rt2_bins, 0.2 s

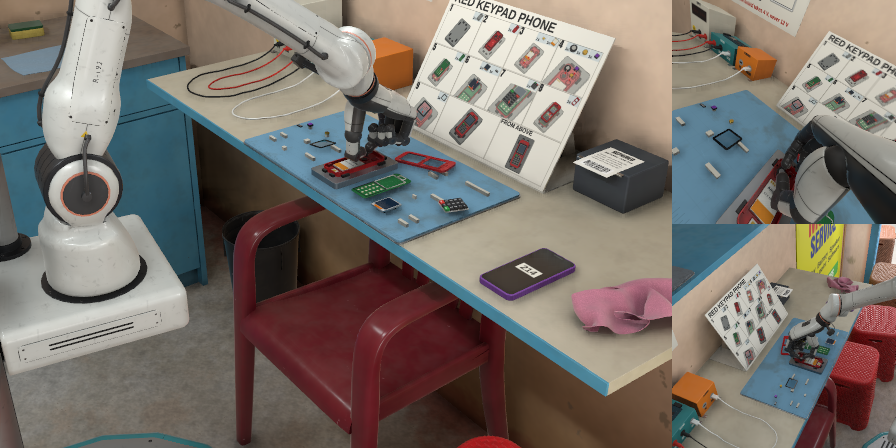R 617 99 29, -6 16 -99, 92 40 1, 0, tips 24 50 155, 26 81 157, 9 62 100, -14 58 89, -31 56 80. Base. Camera -131 -1332 791, 37 79 -49, 90 -44 -2

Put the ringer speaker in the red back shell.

0 128 129 127 128 128 128 255 128 128 128 128 128 128 128 128 128 128 128 128 128 128 128 128 128 128
